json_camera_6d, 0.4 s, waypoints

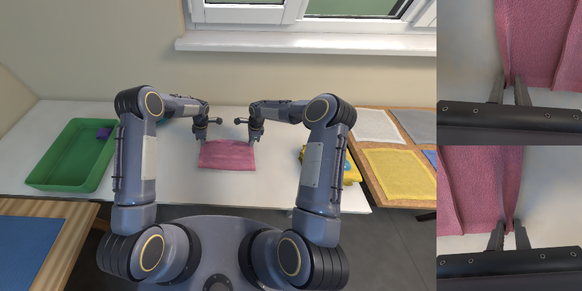R 172 -13 879, -1 63 78, 4 -78 63, 16. L -79 -20 883, 1 63 78, -4 78 -63, 15. Base. Head 3 55. Camera 728, 0 -57 -82
{"right": {"position": [0.172, -0.013, 0.879], "rotation": [-0.999, -0.037, 0.019, 0.041, -0.777, 0.628], "gripper": 0.016}, "left": {"position": [-0.079, -0.020, 0.883], "rotation": [0.999, 0.024, -0.029, -0.036, 0.778, -0.627], "gripper": 0.015}, "base": [0.000, 0.000, 0.000], "head": [0.051, 0.960]}

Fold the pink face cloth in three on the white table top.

{"right": {"position": [0.171, -0.006, 0.877], "rotation": [-0.999, -0.038, 0.020, 0.042, -0.775, 0.631], "gripper": 0.007}, "left": {"position": [-0.079, -0.013, 0.881], "rotation": [0.999, 0.028, -0.022, -0.036, 0.776, -0.630], "gripper": 0.008}, "base": [0.000, 0.000, 0.000], "head": [0.052, 0.961]}
